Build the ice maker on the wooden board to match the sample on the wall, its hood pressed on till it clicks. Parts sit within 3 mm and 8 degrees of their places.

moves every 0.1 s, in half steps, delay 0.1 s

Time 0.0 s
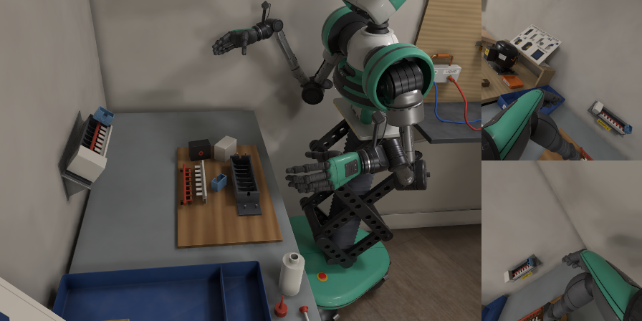C536 R498636611464536414408503539096t515488623i521606624m504606625r487607622l472604602e589687643 L543644448417532546552511585096t515512623i521394624m504394625r487393622l472396602e640686495

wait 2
Ri501500500r500489501l500498501
Ri502500500m501500500r500458494l502476507
Rm502500500r502436467l506446496
Rm502500500r503447447l507438468
Ri501500500r502475452l504460454
Rl502487464
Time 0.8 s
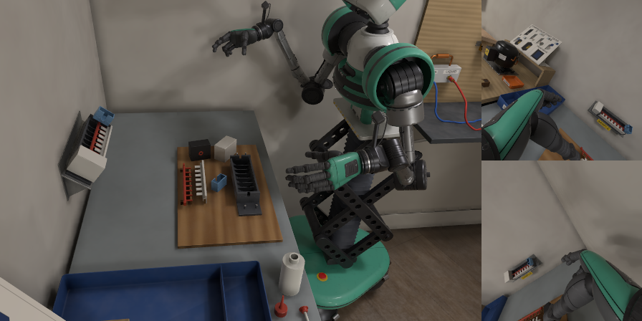C536 R499636611464536414408503539096t515488623i523606624m506606625r489544593l477552599e589687643 L543644448417532546552511585096t515512623i521394624m504394625r487393622l472396602e640686495

hold
Rr500500498
Rl501500498 B500503502
B500511507
Rl500500498 B500522514
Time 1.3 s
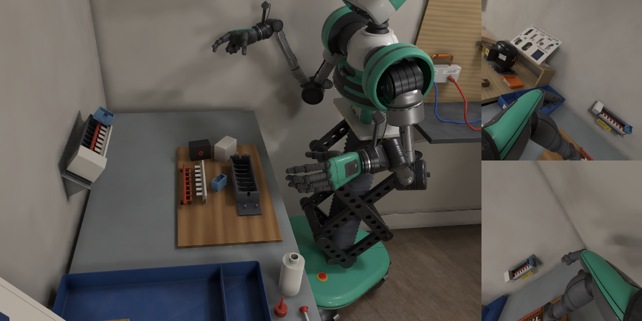C536 R498636611464535414408503539096t515488623i524605624m506606625r490540567l479539563e589687643 L544644447417532546552512585096t515512623i521394624m504394625r487393622l472396602e641686495

Rl500500498 B499532520
B499540526
Rl500500498 B499546530
B499549531
B498549531
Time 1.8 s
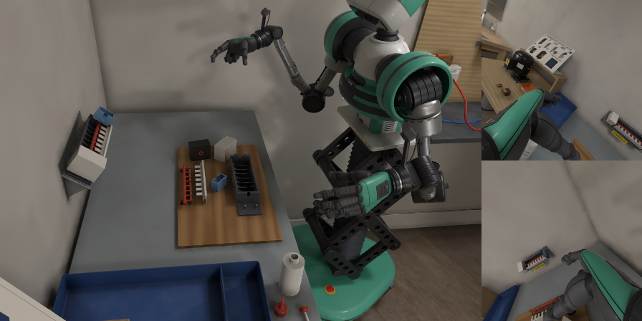C536 R499636582472536411405503531096t515488623i524605624m506606625r490540567l478539560e586687622 L557644423414532539544511589096t515512623i521394624m504394625r487393622l472396602e650686479

B498547530
B499542527
B500535523
B500525517
B500515509
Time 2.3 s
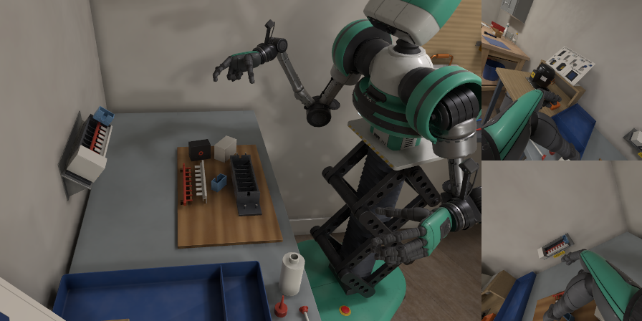C536 R503636545481536409402503521096t515488623i524605624m506606625r490540567l478539559e586687595 L578644393410532530535511593096t515512623i521394624m504394625r487393622l472396602e664686459

hold
hold
hold
hold
hold
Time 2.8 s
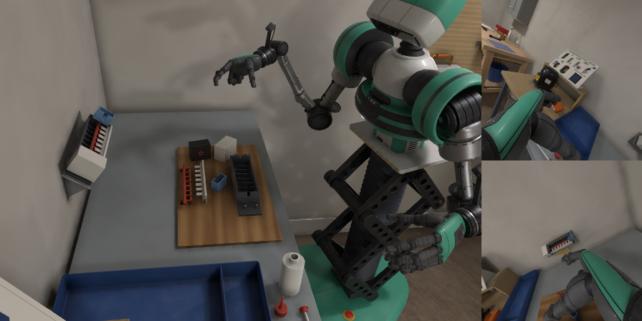C536 R504636541483535408402503520096t515488623i524605624m506606625r490540567l478539559e586687590 L581644390410532528533512594096t515512623i521394624m504394625r487393622l472396602e667686456

hold
hold
hold
R495500498504500499500t500505501i500492501m500495500
R490498491510498498500t500510501i500486501m500489500
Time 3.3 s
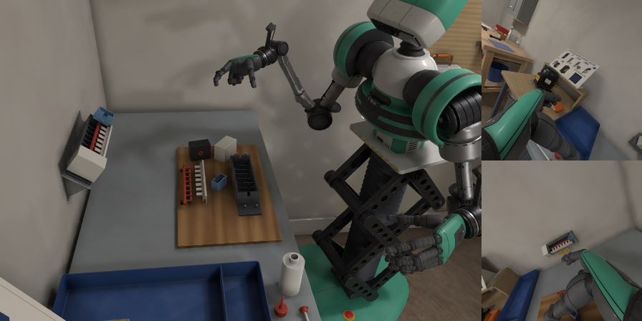C536 R504636541483536408402503520096t515488623i524605624m506606625r490540567l478539559e586687590 L581644390410532528533512594096t515512623i521394624m504394625r487393622l472396602e667686456

R476494477522496500500t500511501i500486501m500488500
R461494464536494499500t500513500i500489500m500488500
R449500455547492499500t500512500i500489500m500488500
R440510450554490501500t500513500i500489500m500488500
R439534446556490502500t500514500i500489500m500488500
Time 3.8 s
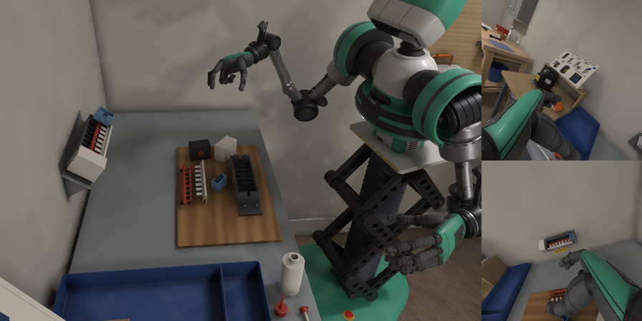C536 R496637534487558420401499515069t515504624i524587626m506590625r490540566l478539559e569679594 L581644389409532528533512594096t515512623i521394624m504394625r487393622l472396602e666686456

R441560446557490504500t500512500i500488500m500488500
R440578444558490506500t500510500i500488500m500488500
R439586442556492507500t500509500i500487500m500488500
R441588441555492509500t500509500m500488500
R444588442554490512500t500510500i500494500m500493500
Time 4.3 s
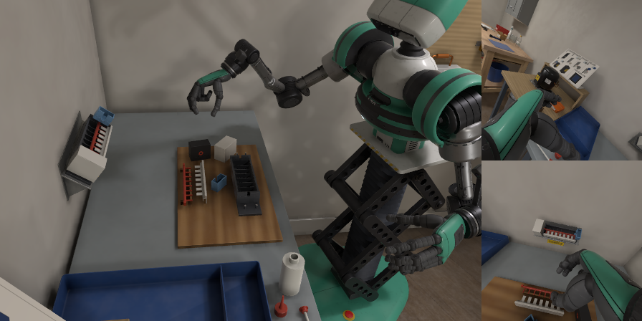C536 R480654520490591459400491502034t515521624i524568626m506571625r490540566l478539559e552665591 L581644390409532528533512594096t515512623i521394624m504394625r487393622l472396602e666686456

R450590448547490512500t500509500i500496500m500495500
R460590455540492510500t500504500m500496500
R474588471526494507500m500499500
R488582485512498504500t500506498i500496498m500496498r500501499
R498562494503500503500t500502500i500500499m500499500
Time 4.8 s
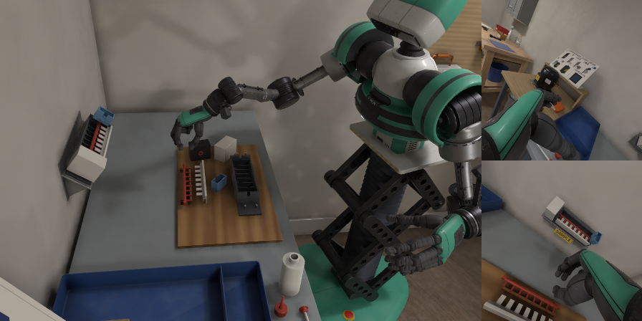C536 R467679509484599497402484489016t515531624i524561626m506562626r490540566l478539559e548662579 L581644389410532528533511594096t515512623i521394624m504394625r487393622l472396602e666686456

R501536497t500501500i500501500
R502516499
hold
hold
hold
